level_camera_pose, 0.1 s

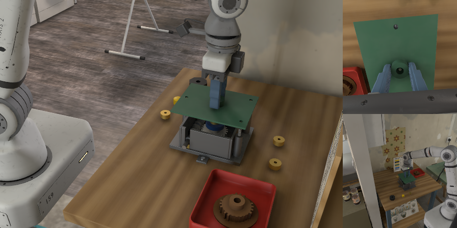R 103 436 701, 0 100 0, 39 0 92, 31. Base. Camera 1412, 0 56 83, 100 0 0
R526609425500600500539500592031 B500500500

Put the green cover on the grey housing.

R526610425500600500539500592001
